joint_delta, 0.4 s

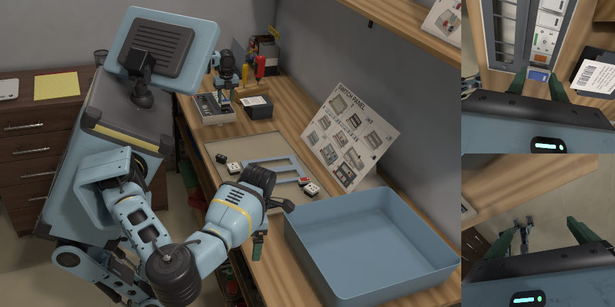R joints 131 72 -92 124 -80 97 -127, 401 -335 193, 0 0 -100, 0 -100 0, 110. L joints 100 81 -73 81 87 -89 98, 450 614 103, 1 1 -100, 99 16 1, 44. Torso joints 398. Base. Camera 210 -1068 1027, 13 80 -59, 99 -13 4

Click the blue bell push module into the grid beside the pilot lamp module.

L480492494488501521497490 B500500500
